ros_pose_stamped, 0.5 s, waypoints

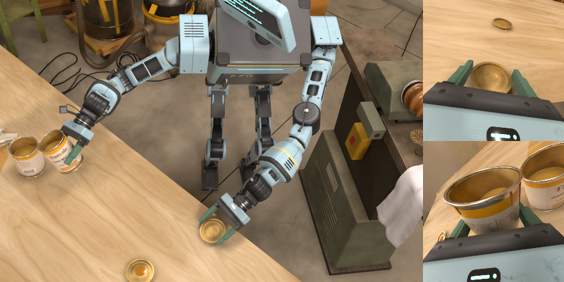R 488 -700 187, 72 -55 -42, -69 -64 -34, 90. L 727 -208 86, 49 -75 -44, -85 -53 -2, 86. Camera 1421 -355 1402, -63 10 -77, 8 99 7
right_pose: {position: {x: 0.4880, y: -0.6999, z: 0.1870}, orientation: {x: 0.734, y: -0.417, z: 0.532, w: 0.069}}
right_gripper: {position: 0.0896}
left_pose: {position: {x: 0.7274, y: -0.2081, z: 0.0855}, orientation: {x: 0.740, y: -0.416, z: 0.467, w: 0.248}}
left_gripper: {position: 0.0861}

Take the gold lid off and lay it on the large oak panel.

right_pose: {position: {x: 0.4879, y: -0.6995, z: 0.1880}, orientation: {x: 0.733, y: -0.417, z: 0.533, w: 0.068}}
right_gripper: {position: 0.0801}
left_pose: {position: {x: 0.7260, y: -0.2076, z: 0.0860}, orientation: {x: 0.741, y: -0.414, z: 0.466, w: 0.251}}
left_gripper: {position: 0.1041}
